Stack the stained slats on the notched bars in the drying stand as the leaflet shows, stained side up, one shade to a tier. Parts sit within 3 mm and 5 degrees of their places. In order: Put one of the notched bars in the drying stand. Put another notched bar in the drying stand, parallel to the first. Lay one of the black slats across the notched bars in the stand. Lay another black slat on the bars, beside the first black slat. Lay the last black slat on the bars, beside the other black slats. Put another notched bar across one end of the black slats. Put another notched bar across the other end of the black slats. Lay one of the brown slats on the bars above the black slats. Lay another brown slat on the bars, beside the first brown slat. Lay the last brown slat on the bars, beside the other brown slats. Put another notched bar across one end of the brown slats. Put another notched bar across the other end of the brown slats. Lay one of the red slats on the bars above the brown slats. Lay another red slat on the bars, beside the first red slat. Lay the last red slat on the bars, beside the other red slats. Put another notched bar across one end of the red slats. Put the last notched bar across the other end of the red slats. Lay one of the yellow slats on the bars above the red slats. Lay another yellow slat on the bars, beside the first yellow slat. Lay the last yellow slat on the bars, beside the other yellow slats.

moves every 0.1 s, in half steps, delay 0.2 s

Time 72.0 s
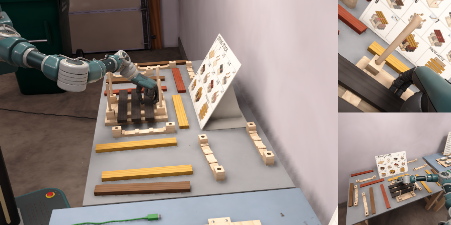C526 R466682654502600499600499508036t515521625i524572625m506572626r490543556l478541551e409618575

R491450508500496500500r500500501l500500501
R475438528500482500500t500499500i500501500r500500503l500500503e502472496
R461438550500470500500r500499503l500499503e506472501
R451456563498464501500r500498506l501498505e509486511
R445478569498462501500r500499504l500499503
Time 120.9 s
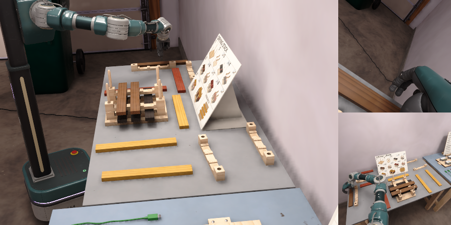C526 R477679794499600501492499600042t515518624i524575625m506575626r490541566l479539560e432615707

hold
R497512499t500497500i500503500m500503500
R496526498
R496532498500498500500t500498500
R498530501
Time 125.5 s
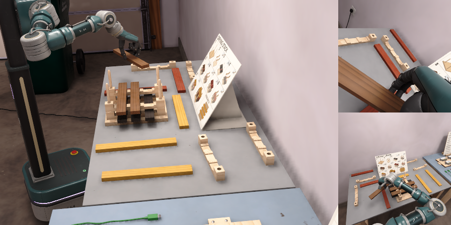C526 R446647702501600502586498550033t515522624i523569626m506569625r490543556l478542551e360611640

R540510404498528501500e496504501
R541512406498526501500
R541514406497524499500
R540520407499524498500e510498501
R539528410499524498500e513504501
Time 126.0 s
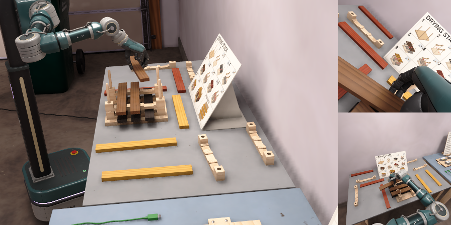C526 R456650675500600502596499527033t515522624i523569626m506569625r490543556l478542551e355612640

R535538418497520499500e516504502
R528546434497516499500
R519548456499510498500
R508542480t502525493i499486496m500489496
R499528496
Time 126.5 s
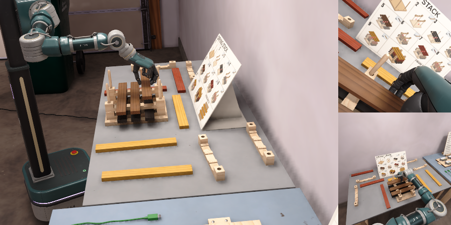C526 R466660653501600501600499509033t515522624i523569626m506569625r490543556l478542551e359612640

R498512501
hold
hold
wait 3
R499498506
hold
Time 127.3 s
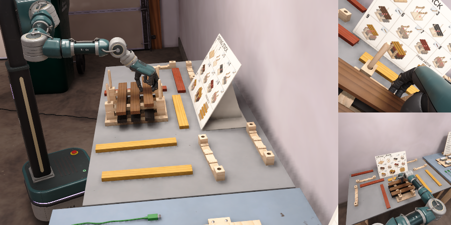C526 R467666652501600501600499508033t515522624i524569626m506569625r490543556l478542551e359611640

hold
hold
R498504501500502500500
R500512500
R501518502499502498500
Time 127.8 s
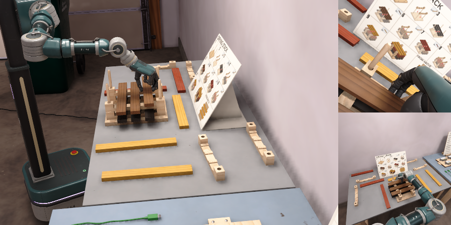C526 R467666652501600501600499508033t515522624i524569626m506569625r490543556l478542551e360611640

R499520503499502498500
R498520504
R498514501
R498510501
R498506501
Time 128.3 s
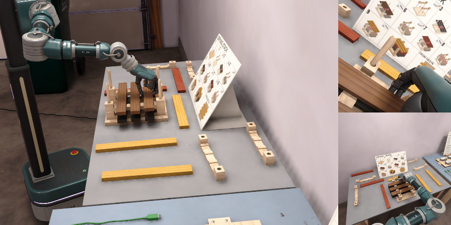C526 R467671652502600501600498507033t515522624i524569626m506569625r490543556l478542551e360611640

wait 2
Rt501513497i499493498m500495498
Rt500499500i500499500m500499500
R499498503i500501500m500501500
R499496503t500499500i500502500m500502500
R497494502t500499500i500502500m500502500
R497490502t500498500i500503500m500503500
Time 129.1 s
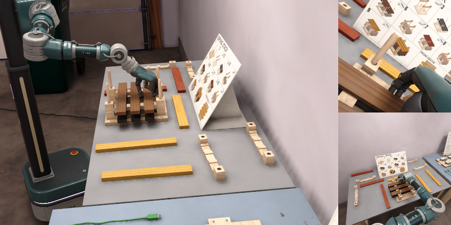C526 R467672652502600501600498507036t514519624i524570626m506570625r490543556l478542551e361611640

R498470504t500497500i500503500m500503500e503506501
R500448507t500499500i500504500r500499502l500499501e503506501
R504422514i500502500r500497503e503500501
R509404521t501501500r500497505l501498505e513494501
R517402537r500499506l501499504e528490503
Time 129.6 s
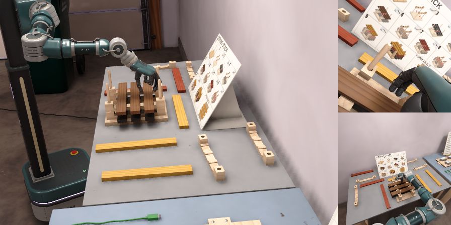C526 R467664652502600500600498507043t514517624i524575626m506574625r490542557l478541552e360612640

R523414554r500500505e542490506
R532434570t500501500r500500502l500500502
R539452585r500500502
R542476594r500500502l500500502
R545494597r500500502
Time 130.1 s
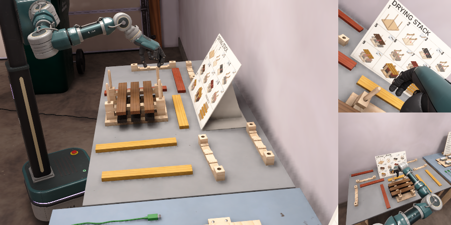C526 R474642666502600500600498506042t515518624i524575626m506575625r490540564l479539557e368609641

R543510599l500500502
R542518597500498500500
R540526594
R540532594502500499500
R540538591
